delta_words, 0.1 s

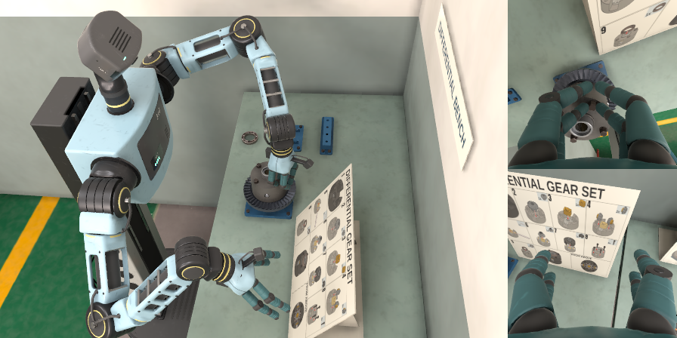R -35 964 505, 71 70 9, 12 0 -99, 112, tips 18 -66 131, 19 65 131, -19 65 132, -19 -66 131. L -3 1085 900, 0 100 0, -46 0 -89, 2, tips 19 11 130, 19 -7 129, -19 -13 130, -19 13 131. Base. Camera 1223, -6 75 66, 100 8 0

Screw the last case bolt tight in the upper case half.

R right 0 tipaway 0 close 1t500500500i500500500m500500500r500500500 L left 10 down 1 near 8 cw 40 close 2t500494497i500508496m500514494r500486494 B500500500
